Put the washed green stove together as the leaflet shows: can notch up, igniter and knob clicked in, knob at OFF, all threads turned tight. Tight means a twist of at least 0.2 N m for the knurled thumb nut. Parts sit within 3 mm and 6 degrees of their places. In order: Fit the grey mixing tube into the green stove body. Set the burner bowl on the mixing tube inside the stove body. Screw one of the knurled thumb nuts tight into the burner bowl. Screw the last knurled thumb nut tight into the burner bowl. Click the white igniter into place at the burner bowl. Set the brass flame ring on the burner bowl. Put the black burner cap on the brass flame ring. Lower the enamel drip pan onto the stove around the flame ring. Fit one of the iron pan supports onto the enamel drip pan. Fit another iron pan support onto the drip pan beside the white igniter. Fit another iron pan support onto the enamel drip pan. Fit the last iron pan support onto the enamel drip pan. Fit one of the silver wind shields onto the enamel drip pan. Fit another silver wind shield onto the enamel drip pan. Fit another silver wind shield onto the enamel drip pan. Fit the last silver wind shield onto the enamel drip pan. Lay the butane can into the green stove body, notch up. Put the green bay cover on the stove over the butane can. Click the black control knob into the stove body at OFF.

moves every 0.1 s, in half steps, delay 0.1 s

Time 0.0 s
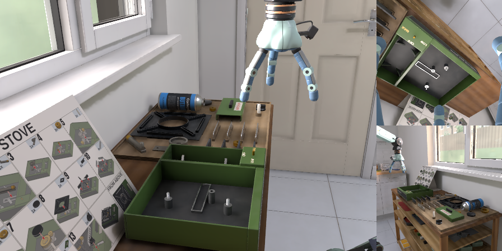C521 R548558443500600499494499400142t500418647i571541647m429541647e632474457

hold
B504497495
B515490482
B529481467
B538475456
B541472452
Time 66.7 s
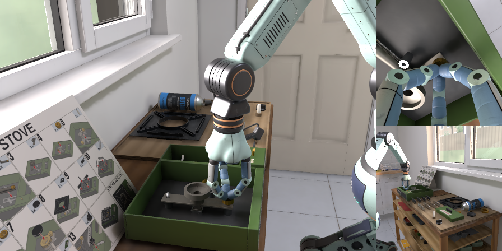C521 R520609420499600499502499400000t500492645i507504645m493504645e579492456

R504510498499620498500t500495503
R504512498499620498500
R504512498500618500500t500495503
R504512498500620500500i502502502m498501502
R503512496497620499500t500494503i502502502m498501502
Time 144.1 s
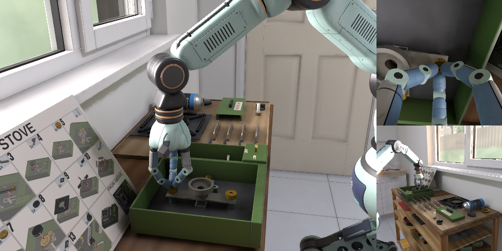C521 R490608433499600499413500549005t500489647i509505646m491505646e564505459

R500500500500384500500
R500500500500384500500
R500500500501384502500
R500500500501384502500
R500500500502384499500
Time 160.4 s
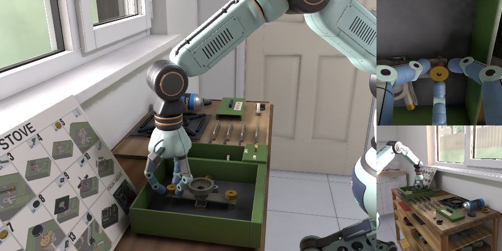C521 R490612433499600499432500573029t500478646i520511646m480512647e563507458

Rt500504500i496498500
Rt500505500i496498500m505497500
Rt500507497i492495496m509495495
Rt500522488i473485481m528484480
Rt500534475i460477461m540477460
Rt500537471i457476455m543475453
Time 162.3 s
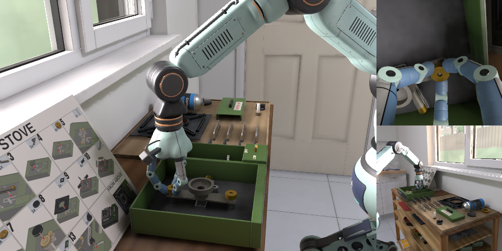C521 R490612433500600500451500587016t500485645i516504645m489511645e563508458

R498496501501520502500i455484457
R498496501499520503500
R498496501498522501500i454486457m537469455
R499496503500522500500
R498496501500520500500i453488457m536467455
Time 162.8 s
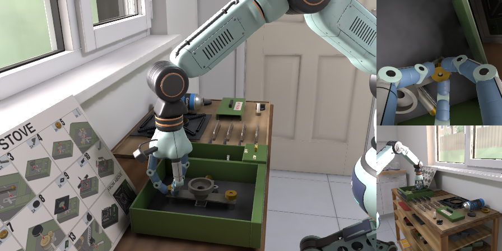C521 R490612433500600500469500595016t500485644i517502645m491513645e563507458

R498496501500520500500
R499496503500518500500t501533475i452490457m534465454
R499496503500512500500
R499496503500508500500t501533475i451491457m534464453
R499496503500508500500
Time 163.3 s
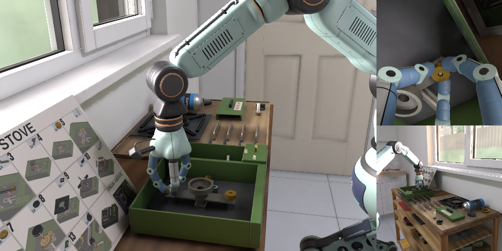C521 R490612433500600500482500598016t500485644i518502645m491513645e563507458

R499496503500508500500
R499496503500508500500t501533475i451492457m534463453
R499496503500510500500t502533475i450493457
R501496502500510500500t502533475m533462453
R501496502500508500500t502533475i450494457m532462454
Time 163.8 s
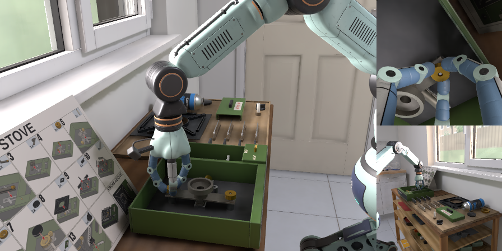C521 R490612433500600500489500599016t500485644i517502645m491513645e563508458

R501496502500508500500t502533475
R501496502500510500500t502533475i450495457m532462454
R501496502500510500500t502533475
R500500500500498500500t502533475m532461454
Rt502533475
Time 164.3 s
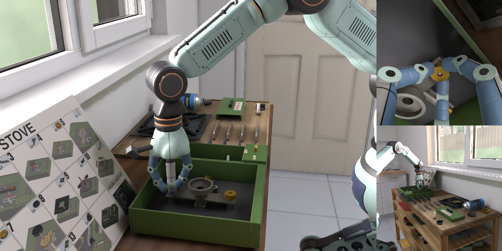C521 R490612433500600500494500600016t500485644i517502645m490512645e563508458

Rt502533475i450495457
Rt502533475
Rt502534475m532461453
Rt501522487i460491471m530470468
Rt500504499i493500498m505494498
Rt500498500i501501500m499501500
Rt500497500i502502500m497501500
R500500500t500498499
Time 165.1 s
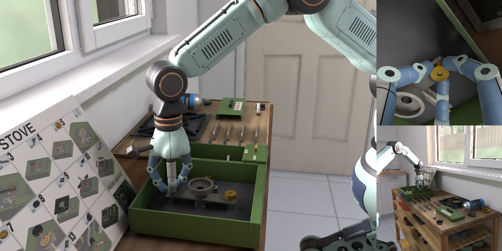C521 R490612433500600500492500600020t500482645i519503645m489513646e563508458

hold
Ri500501500
Rt500501500
Ri499501500
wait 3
R500498500t500501500
R500492500
R500486500i499501499
R500482500t500501499
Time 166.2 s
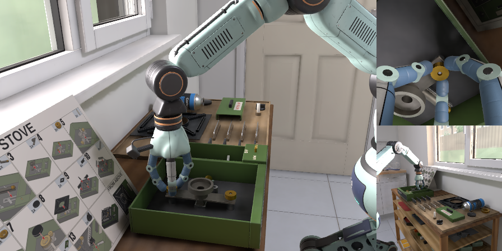C521 R490611433500600500493500600023t500482645i520505645m486513646e563507458

R500480500i500501500m498501500
R500480500t500497501i501503501m496500500
R500484500t500496502i501505502m495499501
R500492500t500496502
Rt500497501i500503501m497499501
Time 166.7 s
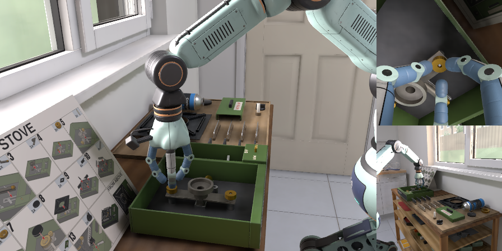C521 R490606433500600500493500600025t500480645i520508645m483513646e564505459

Ri500502500
hold
R502498504t500501500i497499499m502498499
R504490509500498500500t500509497i489494495m511493495
R514484524500496500500t500503499i496498499m505497498
R529484555500492500500t500511496i487493494m514492493
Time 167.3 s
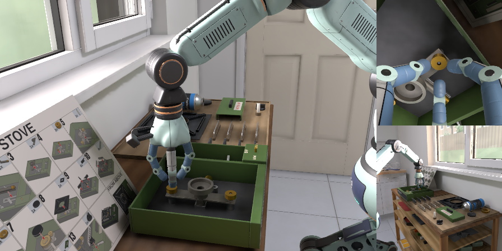C521 R490605434500600500492500600022t500480646i516509645m484510645e565504459

R543484584500488500500t500496502i505503503m495503503
R553488599500484500500
R556492606500480500500
R556496606502478499500
R556498606502476499500m498501500
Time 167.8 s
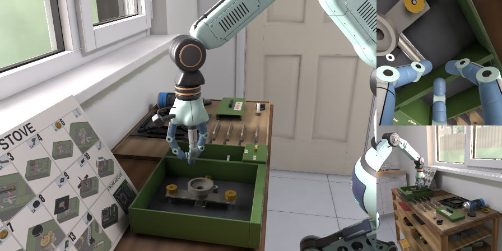C521 R502602456499600499479501598023t500480646i517509646m484510646e576493470

R556498606501476497500
R555500604501474497500
R555500604500474500500
R554500607500472500500
R554500607502470499500
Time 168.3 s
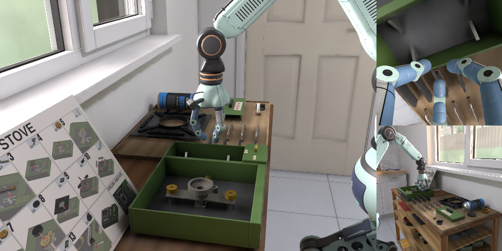C521 R517601485499600499457500590025t500479647i518510646m482511646e587485480

R554500605502470499500
R555500604502472499500
R556500606502472499500
R554500607502470499500
R556500606502470499500
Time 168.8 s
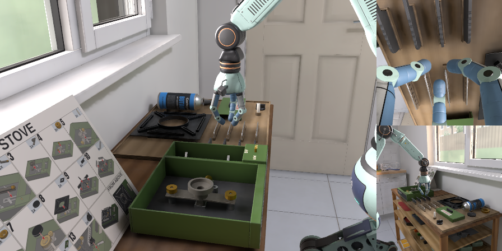C521 R534601518499600499432500573025t500479647i518510646m482511646e595482490

R556500606502472499500
R554500605502474499500
R554502607502474499500
R554502607502474499500
R554502607502476499500
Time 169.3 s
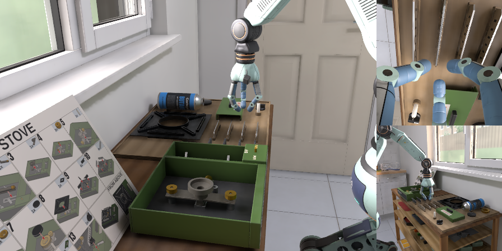C521 R550601547499600500415499553025t500479647i518510646m482511646e597483500

R554502605502480499500
R554504605502482499500
R549508596502484499500
R539514579502488499500
R526514554502492499500
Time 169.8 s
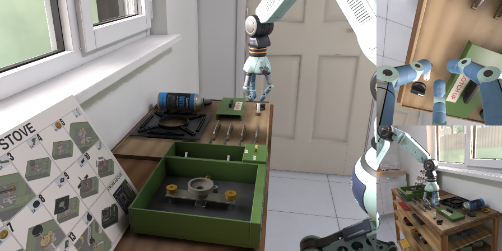C521 R563602573499600500408499539025t500479647i518510646m482511646e598488511

R512508525
hold
hold
hold
hold
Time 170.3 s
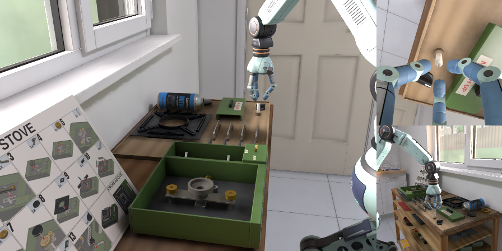C521 R567604580499600500407499536025t500479647i518510646m482511646e598490516

R501508502t500505500i496498500m504498500
R504518503
R503528501t500505500i496498500m504498500
R500532500t500505500i496498500m504497500
R500526500t500505500i496498500m504497500
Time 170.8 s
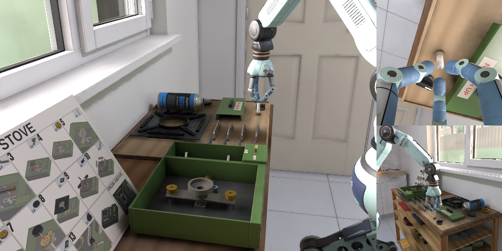C521 R567608580499600500407499536017t500484647i514508647m485509646e598491518

R501518502t500505500i496497500m504497500
R500512500t500505500i496497500m504498500
R500510500t500502499i497498499m503498499
Rt500507496i490494494m510494494
Rt500512492i483491488m517490488
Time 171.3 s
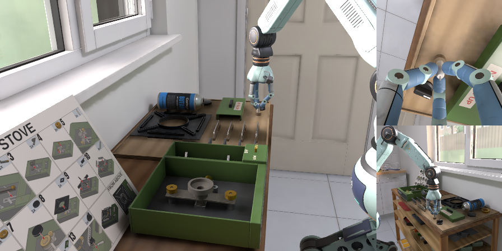C521 R567613580499600500407499536008t500489647i511506647m488507647e596493520

Rt500514492i481490487m519490487
Ri482491488
hold
hold
R500492500
R499480498
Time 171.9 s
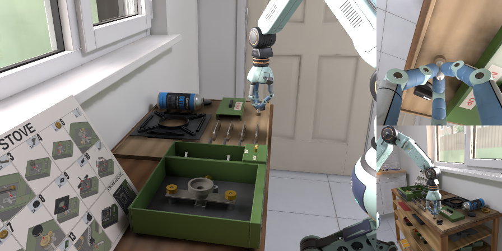C521 R567613580499600500407499536006t500490646i510505646m489505646e596493520

R498462496501498502500
R496448487500494500500
R485438461500490500500
R476434432500488500500
R470448410500486500500
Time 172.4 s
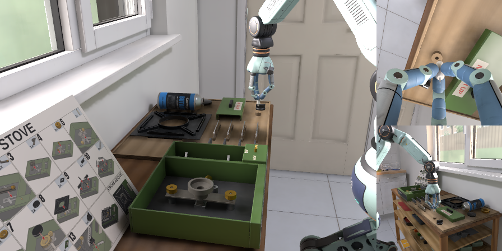C521 R565600574498600501405498530006t500490646i510505646m489505646e600485509

R464464399499482498500
R463480396499480498500
R462488394498478501500
R462494394498478501500
R461498392498476501500
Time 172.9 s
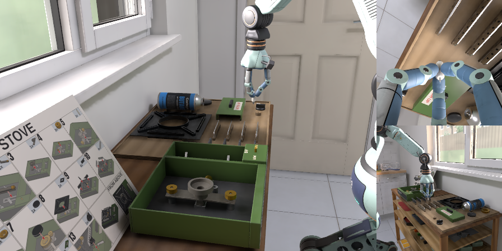C521 R556592549499600501401499515006t500490646i510505646m489505646e603479494

R461500392497476499500t500512493i482492488m519492488
R462500394497476499500
R461500392498474501500
R461502392498472501500
R462502394498474501500
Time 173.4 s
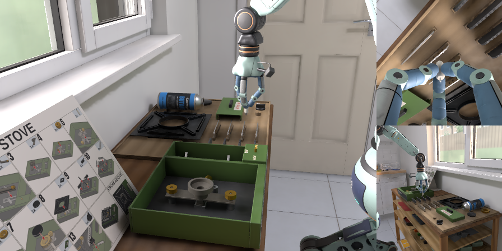C521 R544592517499600501401499489006t500491645i510506646m490506646e606476483

R459500393498474501500
R459500393498474501500
R459500393498474501500
R459502393497474499500
R459502393497476499500
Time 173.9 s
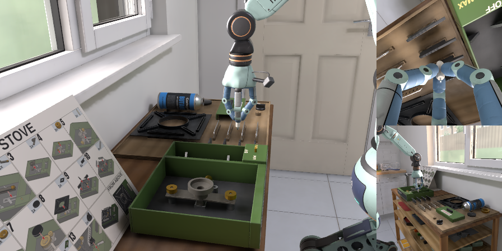C521 R534592490499600501406499467006t500491645i510506646m490506646e604476480

R459502393498478501500
R459502393498478501500i481492488
R460508391498478501500
R460512391498480501500
R460518395498484501500
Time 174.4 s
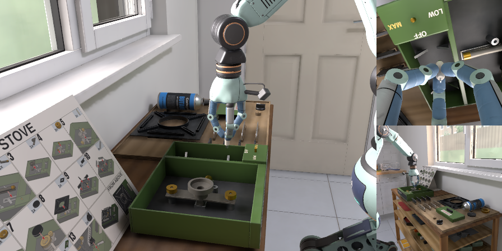C521 R524593460499600500415499447006t500491645i510506646m490506646e595480473

R462528405498486501500
R472538429498488501500
R482542453498492501500
R492528479
R497510495
